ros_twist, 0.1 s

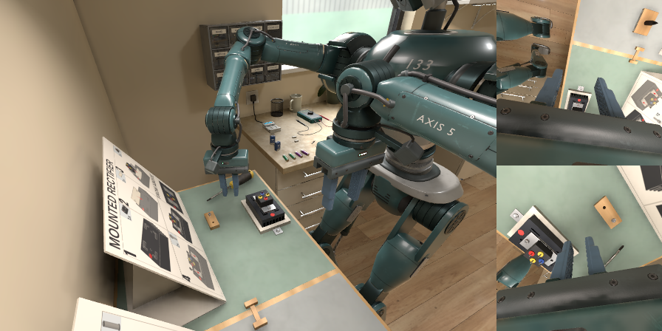R 503 -103 107, -1 0 -100, 90 -43 -1, 20. L 361 152 223, 1 0 -100, 100 1 1, 51. Base. Camera 647 416 528, -31 -79 -54, -92 39 -5

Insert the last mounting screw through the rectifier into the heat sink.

right_twist: {linear: {x: 0.152, y: -0.085, z: -0.059}, angular: {x: 0.01, y: 0.02, z: -0.78}}
right_gripper: {position: 0.020}
left_twist: {linear: {x: 0.000, y: 0.000, z: 0.000}, angular: {x: 0.00, y: 0.00, z: 0.00}}
left_gripper: {position: 0.051}
cmd_vel: {linear: {x: 0.000, y: 0.000}, angular: {z: 0.00}}
